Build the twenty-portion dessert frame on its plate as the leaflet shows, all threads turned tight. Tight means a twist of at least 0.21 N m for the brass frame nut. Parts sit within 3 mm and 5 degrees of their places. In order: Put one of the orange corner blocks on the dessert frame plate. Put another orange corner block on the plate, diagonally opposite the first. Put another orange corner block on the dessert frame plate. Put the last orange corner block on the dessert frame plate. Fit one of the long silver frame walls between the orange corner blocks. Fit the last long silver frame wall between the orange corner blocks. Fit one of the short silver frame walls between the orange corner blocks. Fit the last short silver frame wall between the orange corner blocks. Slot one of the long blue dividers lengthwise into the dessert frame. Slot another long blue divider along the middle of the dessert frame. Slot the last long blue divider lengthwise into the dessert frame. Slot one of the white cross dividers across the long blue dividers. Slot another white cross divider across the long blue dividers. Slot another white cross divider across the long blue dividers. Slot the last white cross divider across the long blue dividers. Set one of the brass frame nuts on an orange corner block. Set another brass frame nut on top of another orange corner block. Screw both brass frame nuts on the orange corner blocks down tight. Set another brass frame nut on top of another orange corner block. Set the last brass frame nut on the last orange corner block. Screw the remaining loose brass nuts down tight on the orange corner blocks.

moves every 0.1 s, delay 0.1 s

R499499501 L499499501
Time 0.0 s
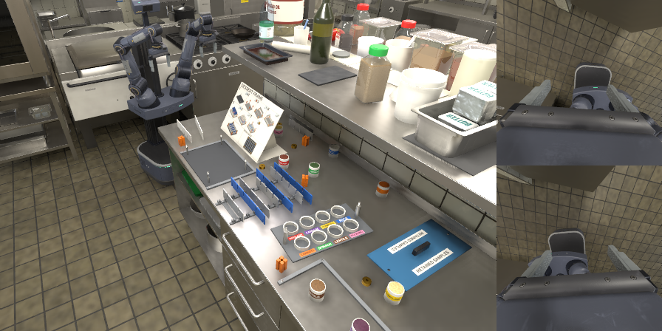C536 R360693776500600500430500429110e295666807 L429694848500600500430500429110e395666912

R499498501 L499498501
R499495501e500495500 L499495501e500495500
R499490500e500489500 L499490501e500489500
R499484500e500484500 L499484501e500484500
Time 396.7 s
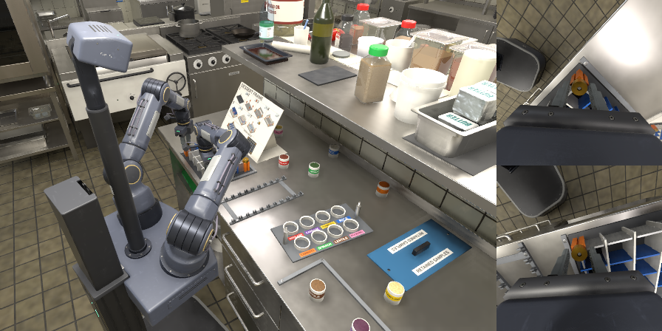C536 R452740563500600499446501584038e486660496 L418740621499600500513501599038e411636556

R500499498501442501500 L500499498501442500500
R500500498500445501482 L500499499500446500482
R500500499500464500500 L500499499500464500500
R500499499500485500500 L500499499500485500500
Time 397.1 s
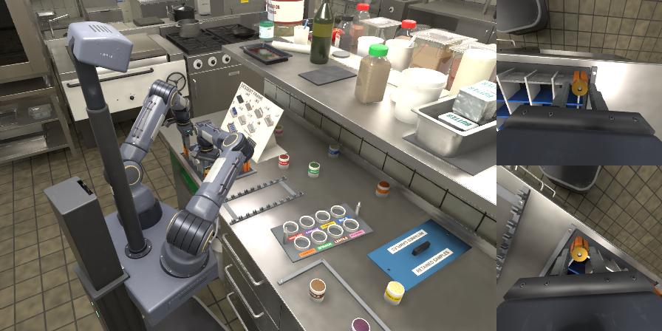C536 R452740563500600499403500526038e489663496 L418740621500600500443500582038e417638555

R500498499501496500500
hold
R500499498
hold
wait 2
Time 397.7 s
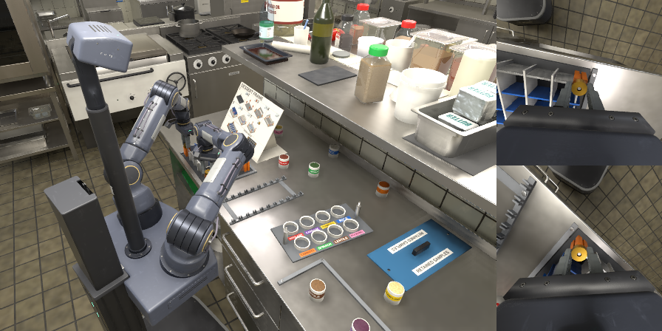C536 R452740563500600500403500522029e489663496 L418740621500600500441500580028e417638555

hold
R500499498500522500500 L500498498500521500500
R500499498500543500500 L500499498500543500500
R500499498500550500500e496497501 L500499498500551500500
R500499498500551500500 L500499498500551500500
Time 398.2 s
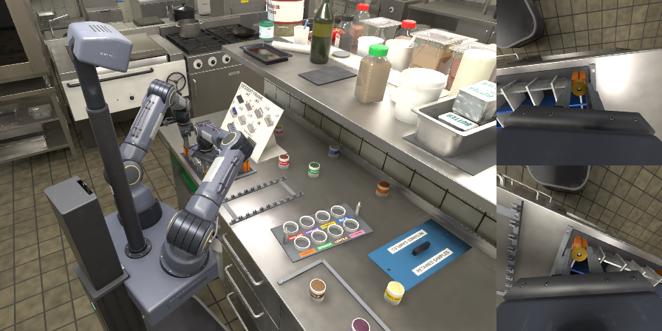C536 R452740563500600500427500568029e488661496 L418740621499600500488500599028e413637556

R500499498500551500500 L500499498500551500500
R500499498500551500500 L500499498500552500500
R500499498499550500500 L500499498500551500500
R500499499499551500500e494497501 L500499498499551500500
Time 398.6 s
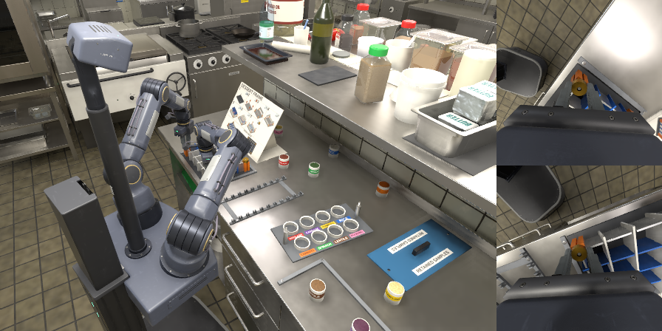C536 R452740563500600500494500600029e485657495 L418740621499600500561500579028e406636557

R500499499500552500500 L500499498499551500500
R500499499500552500500 L500499498499551500500
R500499499500552500500 L500499498499552500500
R500499499500551500500 L500499498499551500500
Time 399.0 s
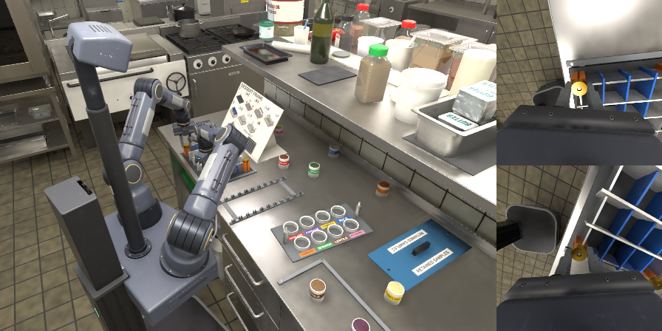C536 R452740563500600500566500575029e482654495 L418740621500600500599500514028e400635559

R500499499499552500500 L500499498499552500500
R500499499499552500500e491496501 L500499498500552500500
R500499499500551500500 L500499498500551500500
R500499499500552500500 L500499498500552500500
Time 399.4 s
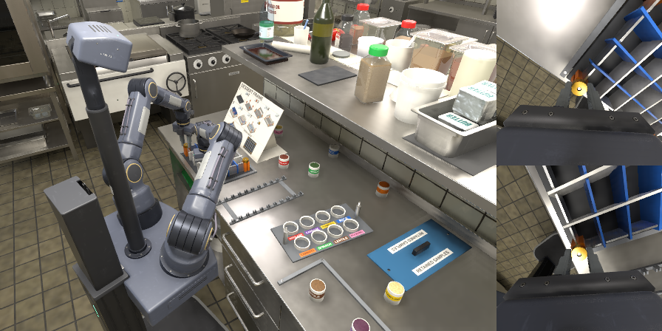C536 R452740563500600500600500505029e478651495 L418740621500600500579500439028e394636561

R500499499500550500500 L500499498500550500500
R500499499500550499500e491496500 L500499498500550500500
R500499499500551499500 L500499498499551500500
R500499499500552499500 L500499498499552500500
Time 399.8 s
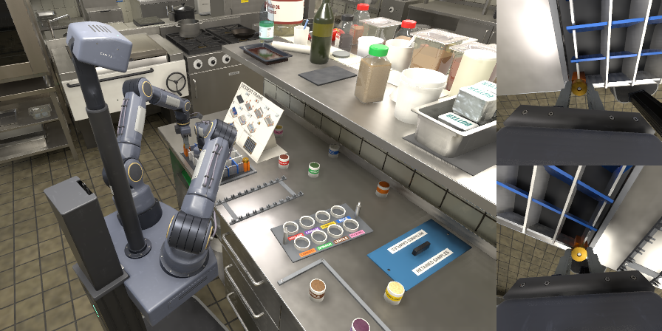C536 R452740563500600499575500434029e474648495 L418740621500600500514500401028e389637562

R500499499500551499500 L500499498500551500500
R500499499500549500500 L500499498500549500500
R500499499500543500500 L500499498500542500500
R500499499500535499500 L500499498500535500500
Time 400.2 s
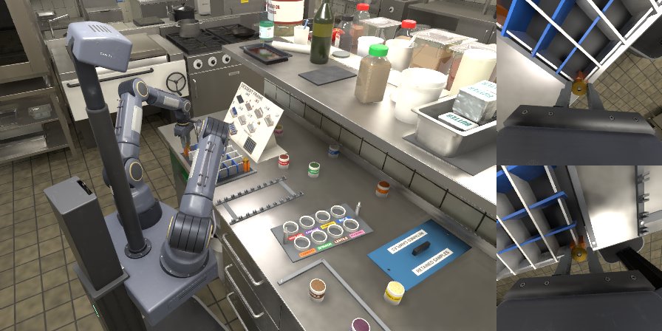C536 R452740563499600500512500401029e469646495 L418740621500600500445500416028e384639564

R500499499500525499500 L500499498500526500500
R500499499500516500500 L500499498500517500500
R500499499500508500500 L500499498500509500500
hold
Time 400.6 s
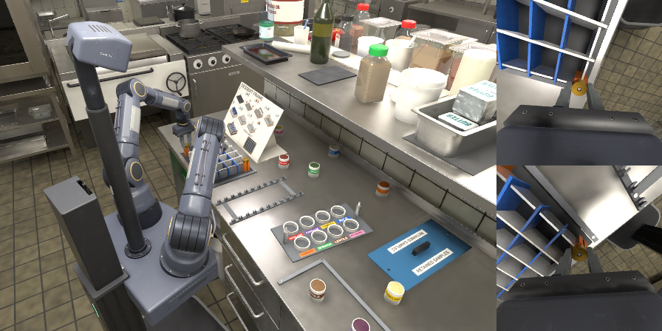C536 R452740563500600500485499401029e466645495 L418740621500600500425500434029e383640564

hold
R500499499500507500500
R500499499500513500500
R500499499500510500500
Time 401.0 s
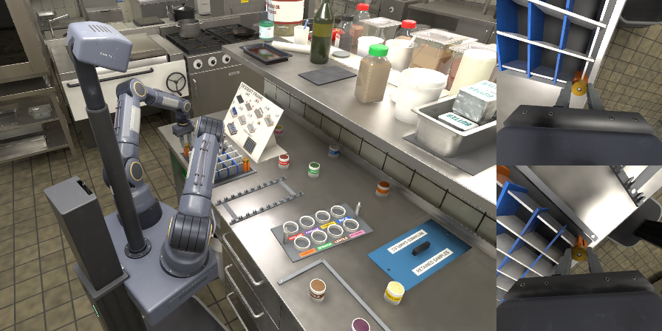C536 R452740563500600500475500403029e465645494 L418740621500600500425500434028e383640564

hold
hold
R500499499500506500500
R500499499500513500500e500502501
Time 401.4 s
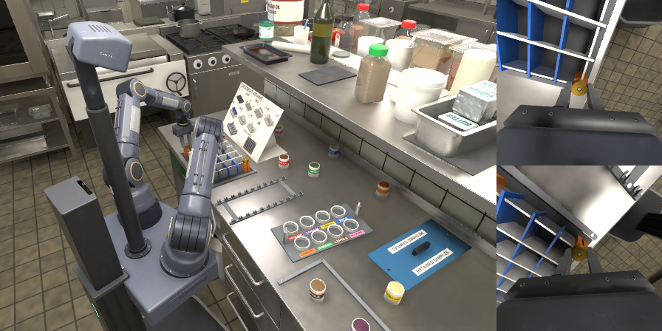C536 R452740563500600500468500405029e465644494 L418740621500600500425500434028e383640564

R500499499500510500500
hold
hold
R500499499500507500500
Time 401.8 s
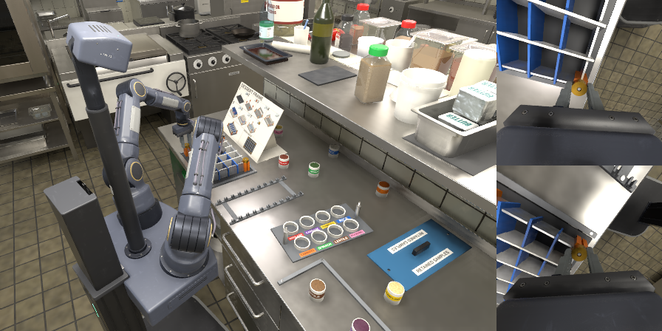C536 R452740563500600500459500409029e465644494 L418740621500600500425500434028e383640564

R500499499500513500500
R500499499500510500500
hold
hold
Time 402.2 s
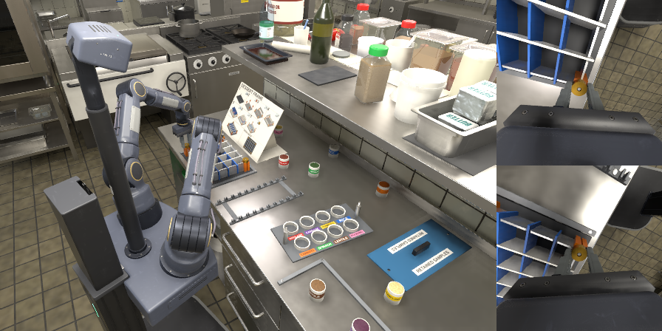C536 R452740563500600499448499414029e464644494 L418740621500600500425500434028e382640564

R500499499500508500500
R500499499500514500500
R500499499500510500500
hold
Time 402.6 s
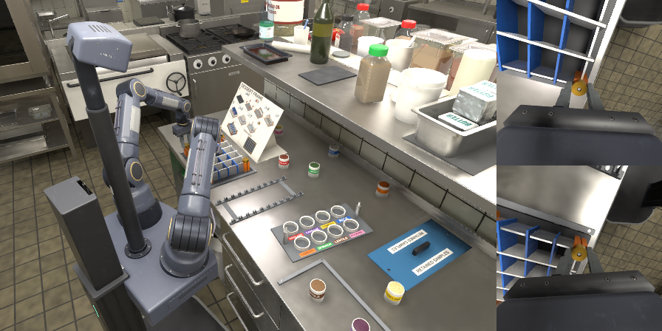C536 R452740563500600499439499421029e463644494 L418740621500600500425500434028e382640564

hold
R500499498501501500515 L500499498500501500515
hold
R500499498500501499500
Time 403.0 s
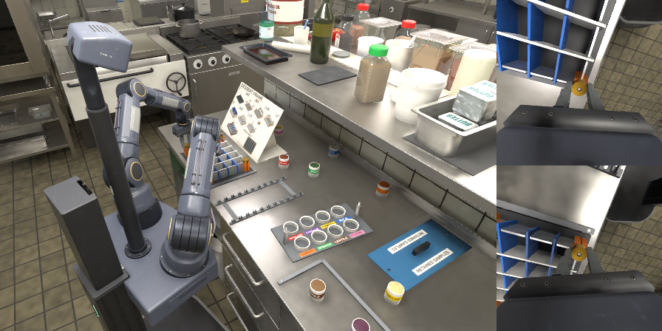C536 R452740563499600500438500421029e463644494 L418740621500600500424500434028e382640564

hold
R500499499 L500498499500500500500
L500498499
R500498498 L500497499
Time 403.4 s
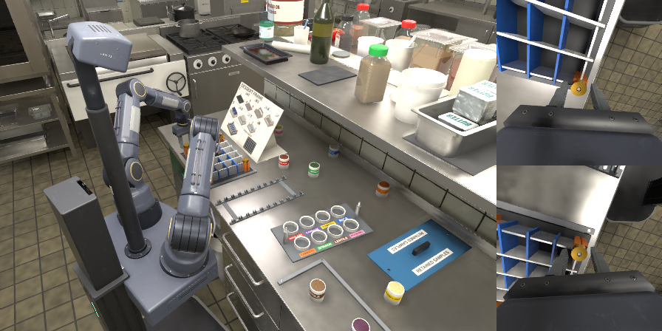C536 R452740563500600500438500422044e462644494 L418740621500600500424500435043e382640564

R500490498 L500491498
R500480498 L500482499
R500470497501498500500 L500472499500498500500
R499462494501494500516 L498465499500495500516
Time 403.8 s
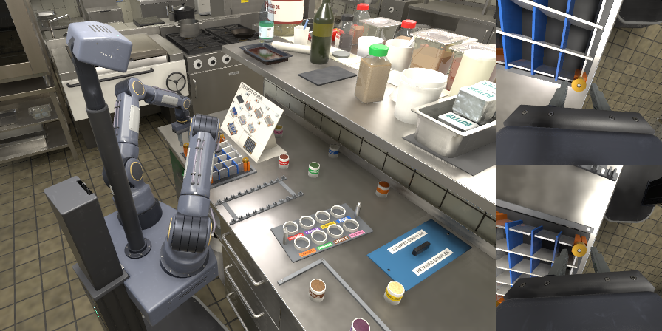C536 R452732562500600500438500421044e463640492 L418733621500600500425500434043e382637562

R500460487500485500500 L495463500500488500500
R501463480500478500500 L491465500500480500500
R501467477500473500500 L489470501500474500500
R501471476499471499500 L488475502500473500500
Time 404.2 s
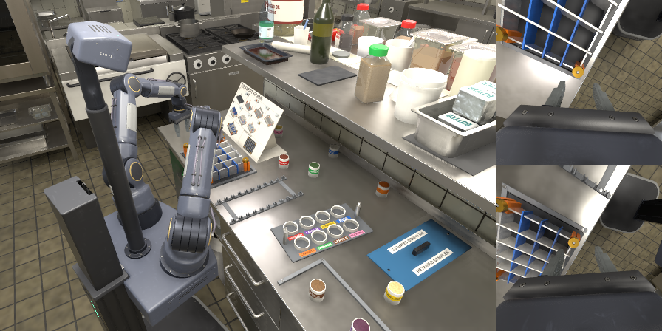C536 R452716555500600501465501406060e466629483 L414718622500600500446500416059e381631557

R501475478499473499500e514485482 L488477502499473500500
R500477480500476500500e514488483 L489478502500473500500
R501480482500480500500 L490479502500474500500
R500484485499484500500 L490480501500477500500
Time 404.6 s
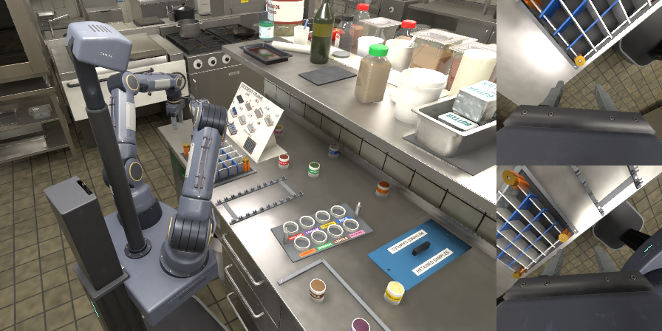C536 R452706547501600501502501400060e471623474 L409709623500600500484500401059e380628554

R500489490499489500500 L491484501500482500500
R500493493500493500500 L493488500500485500500
R500496496500496500500 L496490500500489500500
R500498498 L497493500500493501500
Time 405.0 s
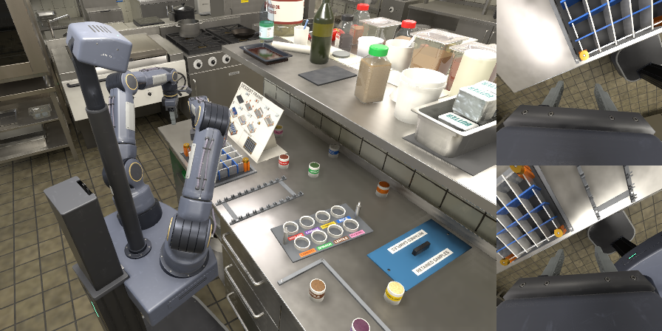C536 R452703544501600500514500401060e472621472 L406703624500600500508500400059e380626552

L498497499
L500499498500499500500
R500499498
hold
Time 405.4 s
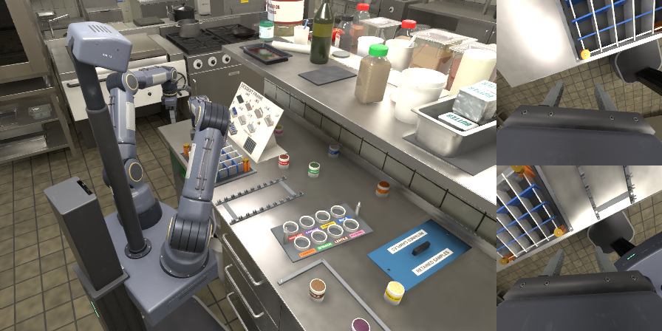C536 R452703544501600500514500401060e472621472 L406703624500600499511499401059e380626552

hold
hold
hold
hold
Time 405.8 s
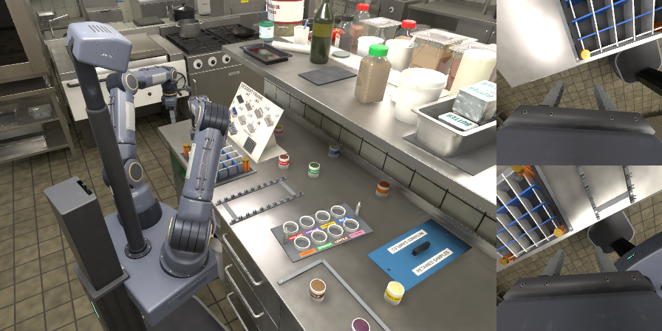C536 R452703544501600500514500401060e472621472 L406703624500600499511499401059e380626552

hold
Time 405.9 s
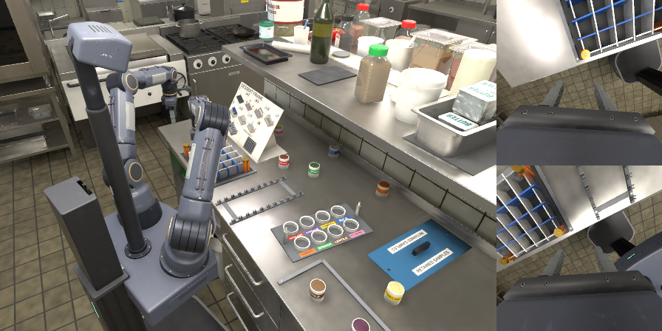C536 R452703544501600500514500401060e472621472 L406703624500600499511499401059e380626552

hold
hold
hold
hold
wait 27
done
